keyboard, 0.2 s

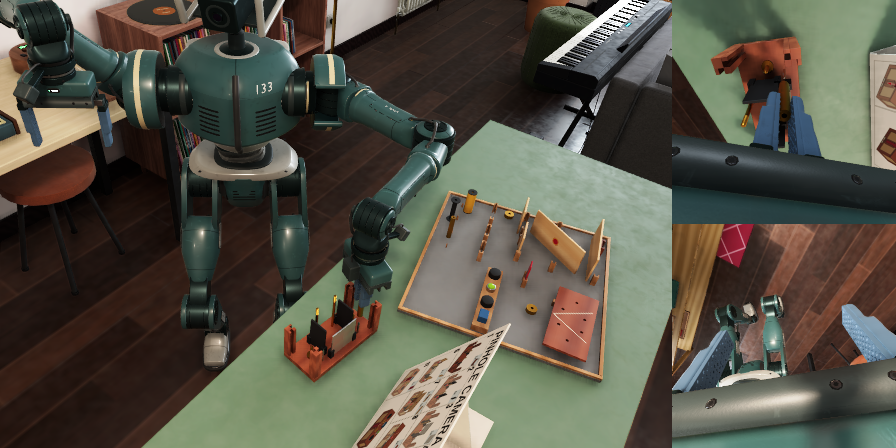R -429 581 867, 0 100 0, -100 0 -10, 110. L 111 852 765, 0 100 0, 43 0 -90, 10. Base. Camera 976, 5 65 76, 100 -7 0

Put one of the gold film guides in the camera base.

L> f14 x10
